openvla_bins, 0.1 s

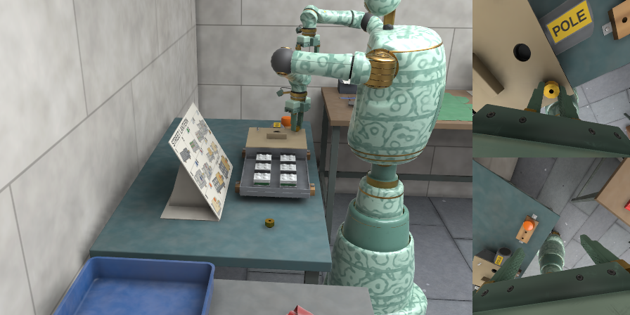R 334 -455 2325, -1 92 39, 77 -24 59, 110. L 251 -127 2047, -1 92 39, 73 -26 64, 27. Base. Camera 792, 0 -92 -39

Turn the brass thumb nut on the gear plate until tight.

128 128 128 128 128 128 255 128 128 128 129 138 131 0 128 128 128
